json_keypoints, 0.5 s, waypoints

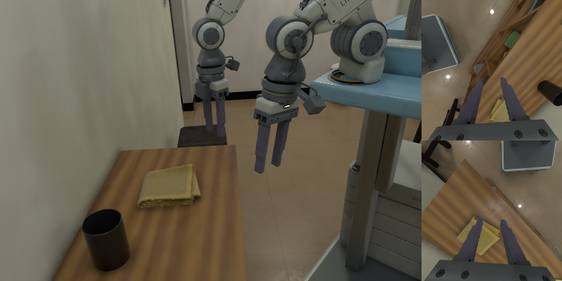R 599 -410 982, 0 0 -100, 16 99 0, 38. L 695 -180 1007, 11 -9 -99, 98 -15 12, 38. Camera 1176 138 1363, -63 -62 -46, -67 74 -7
{"right": {"points": [598.8, -409.5, 1101.9, 594.0, -438.4, 982.0, 603.0, -380.8, 981.9]}, "left": {"points": [682.3, -169.4, 1125.5, 723.5, -184.6, 1010.1, 666.2, -175.9, 1003.2]}}

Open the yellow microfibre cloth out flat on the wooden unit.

{"right": {"points": [706.0, -393.9, 1040.6, 701.2, -422.3, 920.6, 710.5, -364.8, 920.7]}, "left": {"points": [746.9, -221.8, 1056.5, 781.1, -267.8, 947.1, 758.3, -215.8, 933.7]}}
